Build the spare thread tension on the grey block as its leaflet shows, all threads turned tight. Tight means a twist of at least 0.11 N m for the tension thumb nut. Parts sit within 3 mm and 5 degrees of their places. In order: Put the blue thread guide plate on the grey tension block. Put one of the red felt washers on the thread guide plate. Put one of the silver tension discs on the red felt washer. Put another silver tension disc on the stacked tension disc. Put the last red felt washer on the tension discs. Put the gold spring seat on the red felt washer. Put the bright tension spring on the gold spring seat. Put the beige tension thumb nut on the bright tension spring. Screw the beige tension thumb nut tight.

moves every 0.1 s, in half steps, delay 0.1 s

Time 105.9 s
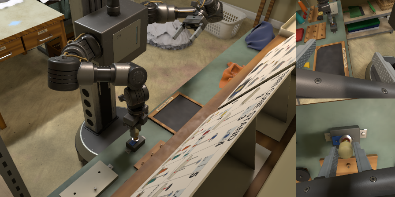C544 R496729432500600500535500594031e439642420 L545672529443548434444536575110e599680621

R501498502500386500500
R500498500500386500500e501492504
R500498500500384500500
R500500500500386500500
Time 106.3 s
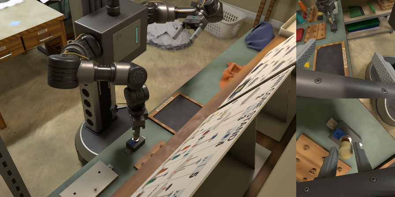C544 R496729432500600500455500589031e439641421 L545672529443548434444536575110e599680621

R500500500500386500500e501492504
R500500500500388500500
R500498500500386500500
R498500501500386500500e499492504
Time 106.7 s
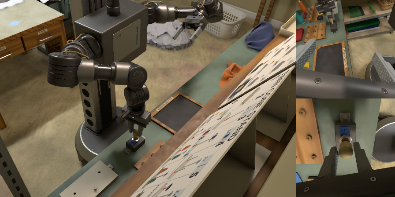C544 R496729432500600500404500527031e439640421 L545672529443548434444536575110e599680621

R500500500500386500500
R500498500500386500500
R500498500500386500500e499492504
R500500500500386500500
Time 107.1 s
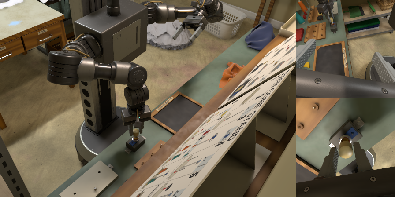C544 R496728432500600500415500448031e439638422 L545672529443548434444536575110e599680621

R500500500500386500500
R500500500500386500500e498510494
R500500500500386500500
R498500501500386500500
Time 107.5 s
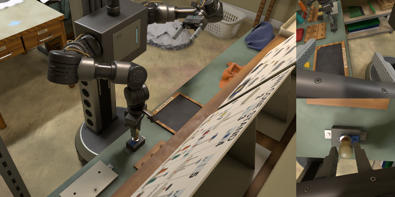C544 R496728432500600500481500402031e439639422 L545672529443548434444536575110e599680621

R498500501500386500500
R500498500500386500500e499490504
R500500500501384502500
R500500500501386502500
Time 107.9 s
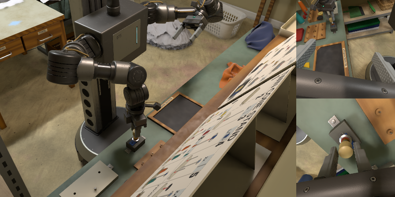C544 R496728432500600500559500419031e439638423 L545672529443548434444536575110e599680621

R500500500500386500500e499510496
R500498500502386499500
R500500500500386500500
R500500500500386500500
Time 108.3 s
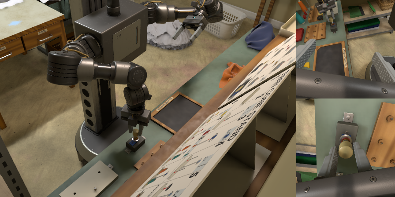C544 R496728432500600500599500488031e439639422 L545672529443548434444536575110e599680621

R500500500501410502500
R500498500501454502500
hold
hold
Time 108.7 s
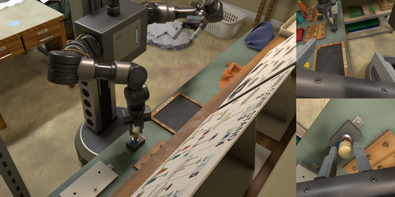C544 R496728432499600500595501530031e439638422 L545672529443548434444536575110e599680621

hold
R500500500500500500490
hold
hold
hold
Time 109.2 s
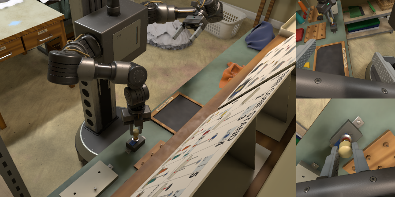C544 R496728432499600500596501530026e439638422 L545672529443548434444536575110e599680621

R500500500500526500500
R500500500499570498493e498500499
R500500500499602498504
R500500500500614500500
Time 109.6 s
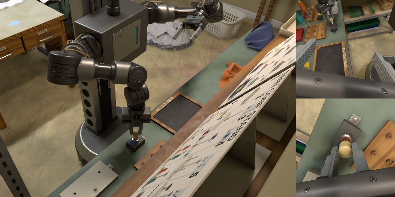C544 R496728432500600500599500488025e439639422 L545672529443548434444536575110e599680621

R500500500500614500500e497506497
R500500500499614498500
R500500500499616498500
R500500500500614500500e499506498
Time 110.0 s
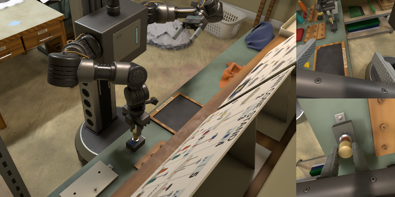C544 R496728432500600500558500418025e439641421 L545672529443548434444536575110e599680621

R500500500498614501500
R500502500498614501500
R500502500498614501500e499504496
R500502500498614499500
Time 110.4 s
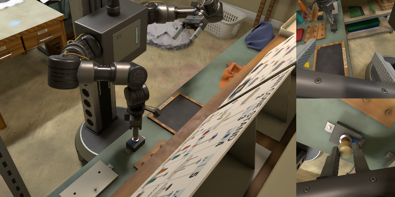C544 R496728432500600500479500402025e439642421 L545672529443548434444536575110e599680621

R500502500498614499500
R500502500500614500500e499504498
R500502500500614500500
R500502500500614500500
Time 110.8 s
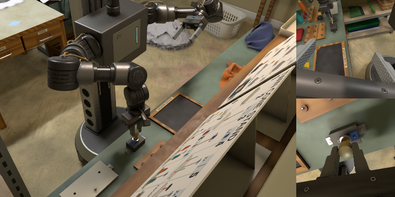C544 R496728432500600500414500449025e439643420 L545672529443548434444536575110e599680621

R500502500500614500500
R500502500500614500500e501496502
R500502500500614500500e502482508
R500502500500614500500
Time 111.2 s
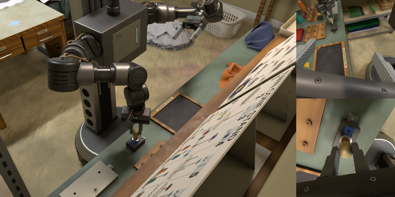C544 R496728432500600500402500519025e439643420 L545672529443548434444536575110e599680621

R500502500500614500500
R500502500500614500500e500504500
R500502500500614500500
R500502500500614500500
